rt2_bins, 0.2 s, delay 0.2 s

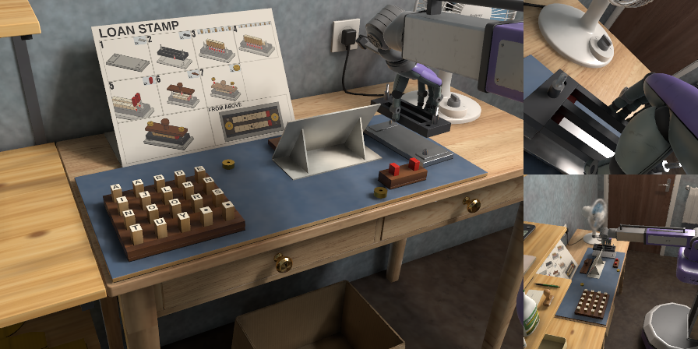R 736 -114 94, 0 0 -100, 13 -99 0, 60, tips 15 7 123, 21 82 123, 4 82 123, -13 82 119, -28 76 107. Base. Camera -160 612 566, 80 -33 -50, -38 -93 1

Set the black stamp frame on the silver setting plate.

0 128 126 118 133 126 132 131 128 128 128 128 128 128 128 128 128 128 128 128 128 128 128 128 128 128
